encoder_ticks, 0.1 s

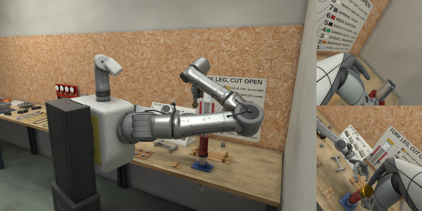R joints 73 69 -29 135 90 -89 50, 516 -170 442, 0 1 -100, 84 55 0, 14, tips 15 30 134, 17 74 135, 7 48 68, -11 46 60. L joints 64 41 -66 84 -69 18 -144, 656 -97 259, -23 -88 -41, -97 25 0, 30, tips 13 -19 134, 16 -83 135, 6 -47 80, -11 -44 71. Torso joints 693. Base. Camera -460 -852 741, 69 68 -26, 70 -71 0
2878,2832,1714,3581,3077,1036,2613,14,15,30,134,17,74,135,7,48,68,-11,46,60,2771,2511,1296,3009,1263,2248,411,30,13,-19,134,16,-83,135,6,-47,80,-11,-44,71,693,0,0,2048

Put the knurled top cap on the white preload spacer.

2842,2813,1648,3573,2950,1031,2681,0,17,53,127,19,51,128,7,48,68,-11,46,60,2771,2511,1295,3010,1262,2248,412,30,13,-19,134,16,-83,135,6,-47,80,-11,-44,71,693,0,0,2048
